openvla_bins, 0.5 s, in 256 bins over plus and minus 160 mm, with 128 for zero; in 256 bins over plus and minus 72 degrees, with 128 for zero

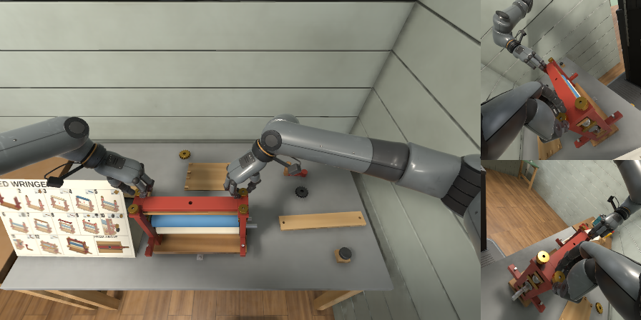R 9 89 661, 2 63 77, -96 23 -17, 16, tips 16 30 123, 25 64 124, 6 62 123, -13 42 57. L -295 90 654, 0 63 78, -100 -2 2, 15, tips 17 -34 122, 25 -64 124, 6 -67 124, -14 -43 57. Base. Head 0 50. Camera 851, 0 -64 -77

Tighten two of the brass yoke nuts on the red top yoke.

128 128 128 128 187 200 4 129 128 128 128 128 128 128 128 128 128 129 127 127 127 129 128 185 198 1 128 127 128 128 128 128 128 129 127 128 128 128 128 128 128 128 128
